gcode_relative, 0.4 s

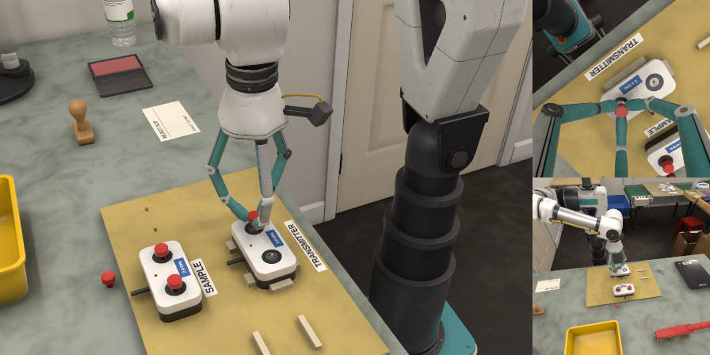R 380 147 67, 0 0 -100, 87 50 0, 12, tips 0 -12 198, 10 6 199, -12 7 198. Camera 541 722 587, -23 -76 -61, -95 30 -1

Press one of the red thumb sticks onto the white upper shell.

G91 G1 X0.2 Y-0.6 Z-12.8 A0.0 B0.0 C0.0 S0.0
